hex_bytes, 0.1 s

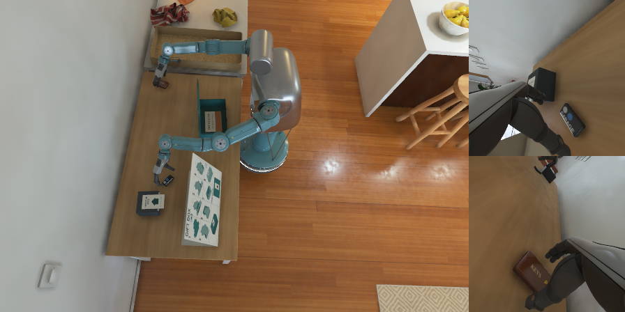R -398 1508 1209, -19 98 8, -42 -1 -91, 82, tips 15 -2 124, 21 95 126, 4 96 125. L -289 1474 521, 32 91 -26, 62 1 79, 96, tips 15 9 124, 21 -102 125, 4 -103 126. Base. Camera 1544, 6 91 41, 100 -6 0

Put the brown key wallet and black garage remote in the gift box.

8008008008008008002668008008008008008008008008008257FF8617F88027F500A800800800800800800800800800800800800
